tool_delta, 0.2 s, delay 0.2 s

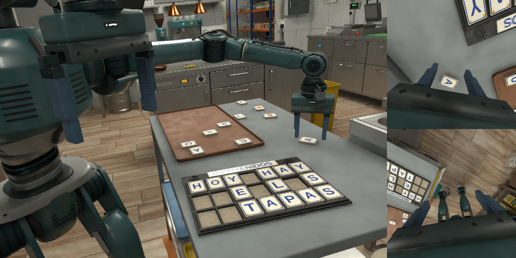R -109 102 338, 0 100 0, -59 0 -81, 110. L 319 348 778, -1 100 0, -91 -1 41, 64. Base. Camera 404, -3 36 93, 100 9 0

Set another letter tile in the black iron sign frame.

R500500500 L441506512500499522500 B500500500
